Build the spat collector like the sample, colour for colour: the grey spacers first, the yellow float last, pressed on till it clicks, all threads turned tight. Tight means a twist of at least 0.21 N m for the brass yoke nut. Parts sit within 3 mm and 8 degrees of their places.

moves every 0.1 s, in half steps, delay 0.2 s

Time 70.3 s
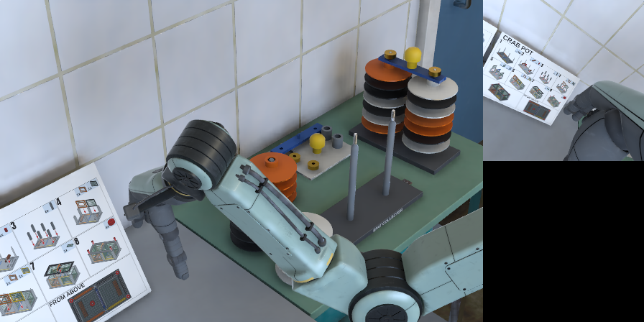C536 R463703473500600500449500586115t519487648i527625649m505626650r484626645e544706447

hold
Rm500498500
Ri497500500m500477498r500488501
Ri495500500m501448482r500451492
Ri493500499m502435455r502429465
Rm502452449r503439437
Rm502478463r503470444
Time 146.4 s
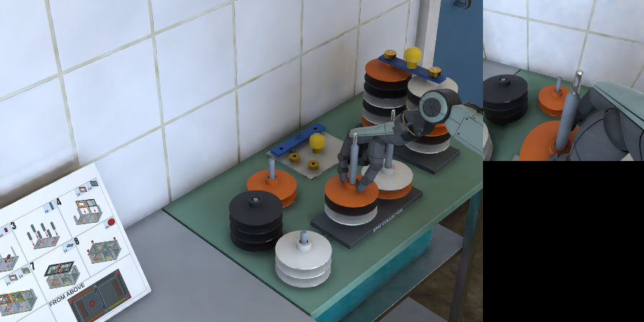C536 R553773601468590472435500576017t519530649i520579650m508553576r486551568e652729533

Rt500493500i499508500m500499504r500499503
Rt500495500m500499508r500498507
Rt500498500m500499510r500497508
R500496500i500501500r500498508
R500476500m500500503r500499505
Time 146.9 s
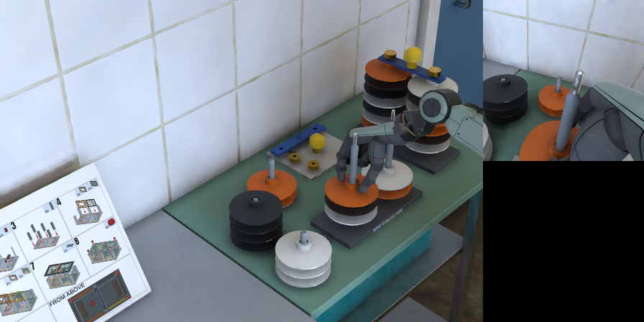C536 R553773601468590472435500576026t519525649i519587650m508552583r486549574e652729533

R502450501m500500503r500500504
R505426503
R510410506499498502500m500500503
R513404510496498502500m500501502
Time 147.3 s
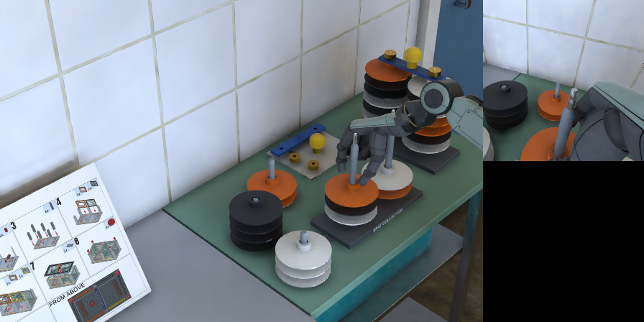C536 R554763601467590472435500576025t519525649i520587650m508552588r486548579e652729534

R513404510
R507408507497498501500
R499416502
R483436494499498502500
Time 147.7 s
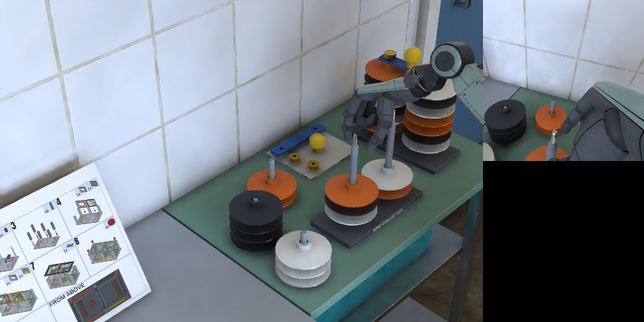C536 R556742603466589471434500575025t519525649i520587650m508552589r486548580e647729539

R465458485
R440480475497498501500
R421496468
R413514465
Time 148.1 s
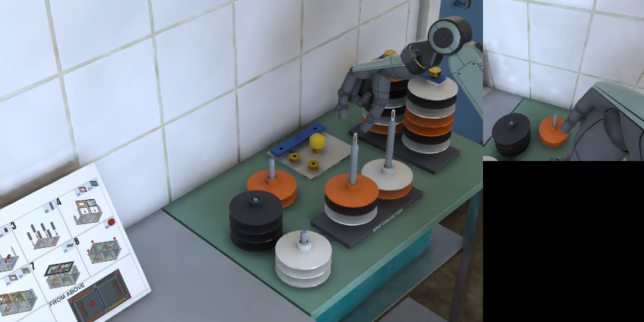C536 R548732600466589470433500575025t519525649i520587650m508553590r486548580e641729545

R411524469
R411532473
R413540477502502501500
R414548482
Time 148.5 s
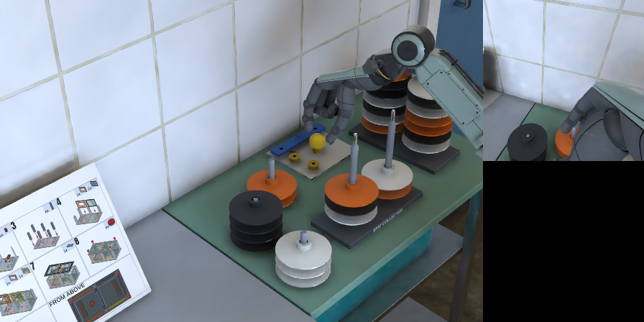C536 R529736593466589469433501574025t519525649i520587650m508553590r486548580e634729549

R417554486501502498500
R423562492
R428568498503502499500
R440576505
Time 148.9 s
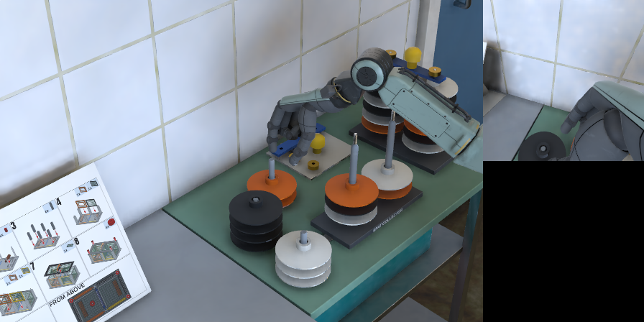C536 R510748589468590470434501575025t519525649i520587650m508553590r486548580e625727552

R454578509503502499500
R474568508
R488552504
R498530503502502501500
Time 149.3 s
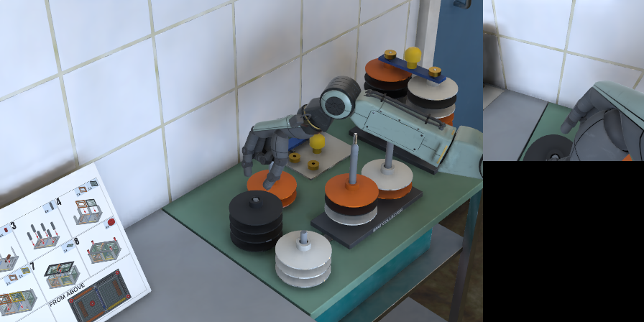C536 R499764590469590471434501575025t519525649i520587650m508553590r486548580e619726553

R502510501
hold
hold
R501516503
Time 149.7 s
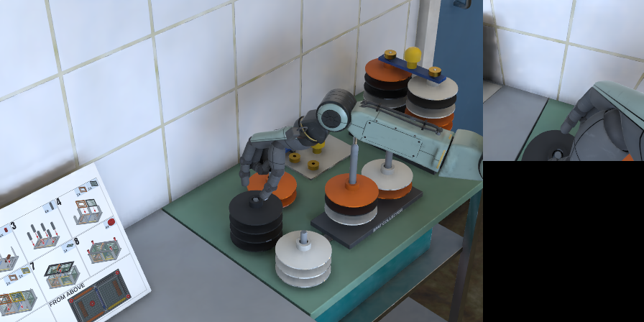C536 R499768591468591472435501576025t519525649i520587650m508553590r486548580e619726553

R501534503t500502500i500498500
R499536502t500506500i500494500
R499528502
R500516500t500505500i500494500
